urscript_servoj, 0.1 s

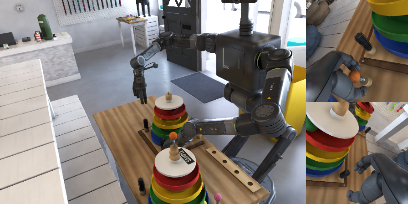R joints 92 64 -99 94 115 -52 -47, 480 -273 203, 0 0 -100, 40 92 0, 49, tips 15 15 124, 23 79 125, 6 79 125, -10 41 66, -21 39 60. L joints 72 38 -99 93 55 -35 27, 501 92 52, 0 1 -100, -73 69 1, 39, tips 15 -20 125, 23 -74 126, 6 -74 125, -10 -40 66, -22 -39 60. Torso joints 294. Base. Camera 890 880 845, -33 -81 -48, -90 42 -10
servoj([1.6014, 1.1164, -1.7306, 1.6483, 2.0154, -0.9073, -0.8210]) # right
rq_move(124) # right
set_thumb([0.015, 0.015, 0.124]) # right
set_index([0.023, 0.079, 0.125]) # right
set_middle([0.006, 0.079, 0.125]) # right
set_ring([-0.010, 0.041, 0.066]) # right
set_little([-0.021, 0.039, 0.060]) # right
servoj([1.2602, 0.6573, -1.7307, 1.6179, 0.9678, -0.6194, 0.4659]) # left
rq_move(150) # left
set_thumb([0.015, -0.020, 0.125]) # left
set_index([0.023, -0.074, 0.126]) # left
set_middle([0.006, -0.074, 0.125]) # left
set_ring([-0.010, -0.040, 0.066]) # left
set_little([-0.022, -0.039, 0.060]) # left
set_torso([0.294])
set_base([0.000, 0.000, 0.0000])

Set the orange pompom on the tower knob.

servoj([1.6016, 1.1173, -1.7304, 1.6491, 2.0153, -0.9072, -0.8209]) # right
set_index([0.023, 0.078, 0.125]) # right
set_middle([0.006, 0.080, 0.125]) # right
set_ring([-0.010, 0.040, 0.066]) # right
servoj([1.2094, 0.6373, -1.7314, 1.5692, 0.9277, -0.5800, 0.4674]) # left
rq_move(151) # left
set_ring([-0.010, -0.040, 0.065]) # left
set_little([-0.021, -0.039, 0.060]) # left
